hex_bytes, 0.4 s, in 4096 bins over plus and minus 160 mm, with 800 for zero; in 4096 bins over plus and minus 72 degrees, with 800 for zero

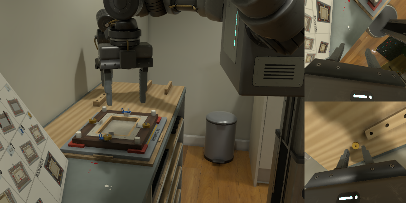R -203 417 1503, 0 100 0, -44 0 -90, 38. L -57 236 722, 0 100 0, 97 0 23, 64. Base. Camera 472, 0 32 95, 100 -1 0

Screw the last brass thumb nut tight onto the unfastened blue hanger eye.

80781B95F800800800A7C8008008008008008006B6800800800
